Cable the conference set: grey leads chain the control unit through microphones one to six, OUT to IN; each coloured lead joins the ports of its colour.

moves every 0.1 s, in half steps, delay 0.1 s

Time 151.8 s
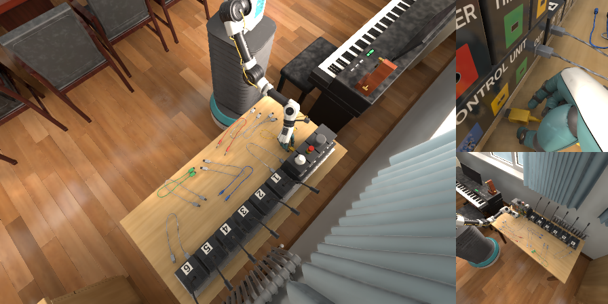C569 R593795373540586468438500422013t515528624i515569626m506543574r490541565l478539560e538756470

Rt500504500i500496500
Rt500504500i500496500
Rt499504500i500496500
Rt499504500i500495500
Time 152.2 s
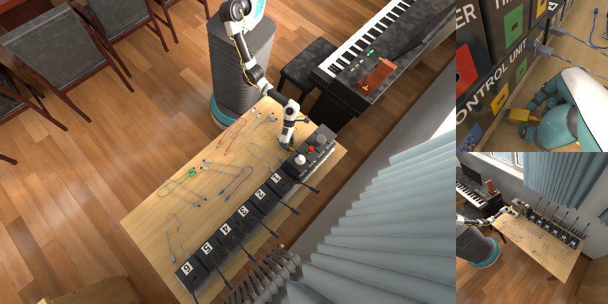C569 R593795373540586468438500422007t516532625i515564626m506543574r490541565l478539560e538756470

Ri500495500
Rt500506498i501494498
Rt501515494i503485494m500500497r500500498l501501498
Rt502524490i504477490r500500497
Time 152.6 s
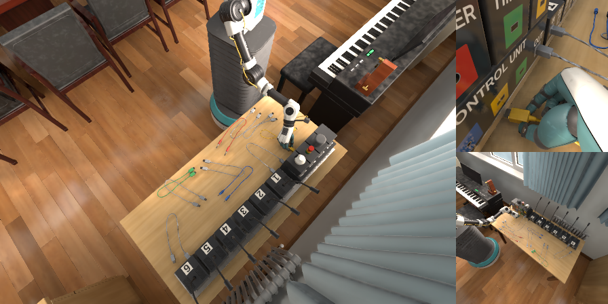C569 R593795373540586468437500422004t516534624i516562626m506544573r490541565l479539559e538756470

Rt502518493i503483493m500500497l501500497
R497492506t501511497i502490497m500500497r500500497l501500497
R491486514499502499500i502489497m500500497r500500497
R487480521494508494500m500500497l500500498
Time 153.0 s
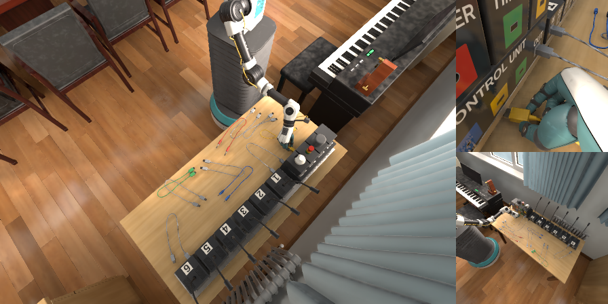C569 R592795373540586467437500422004t516534624i516562625m507544569r490541561l479540555e537757471

R485474522489516488500m500500497r500501497l500500498
R488470522485522484500
R492470521483524483500m500500497r500501497l500501498
R497474517483524483500
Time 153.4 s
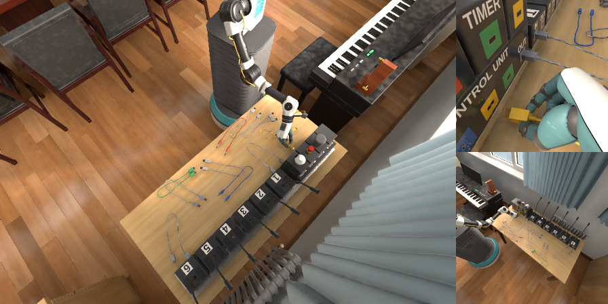C569 R590790377542579456428500431004t516534624i516562626m507544566r490542558l479540553e534760475

R501476510483520485500
R506480503488516490500m500501498r500501499l500501499
R511486495492510494500
R512492492
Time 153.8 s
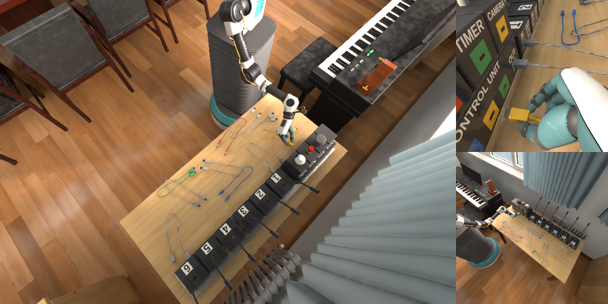C569 R591787377543571444421500439005t516534624i516562626m507545563r490542556l478541552e536760477

hold
hold
hold
R501496501501502501500
R504496502503504503500
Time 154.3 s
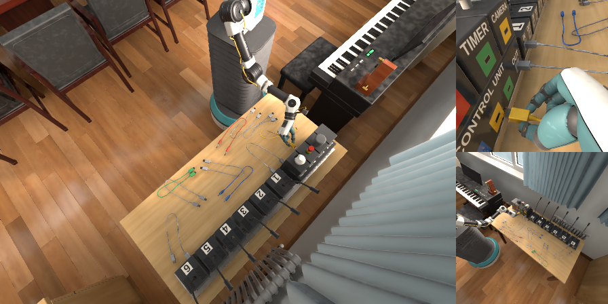C569 R592787376542571444420500440005t516534624i516562626m507545563r490543556l478541552e537759476

R510494499506508506500
R510496499508510509500
R511494497508510509500
R510496499508508509500
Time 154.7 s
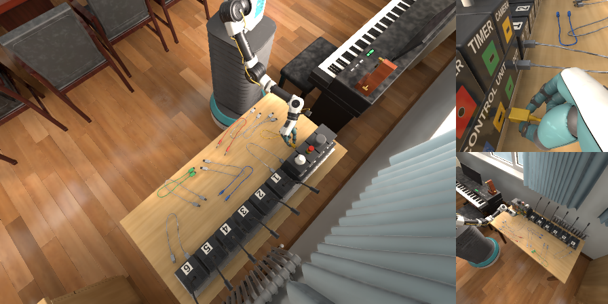C569 R593787375536576445417498444005t516534624i516562626m507545563r490543556l478541552e543756474

R510496499506506506500
R508496500
R507496504
R507494504
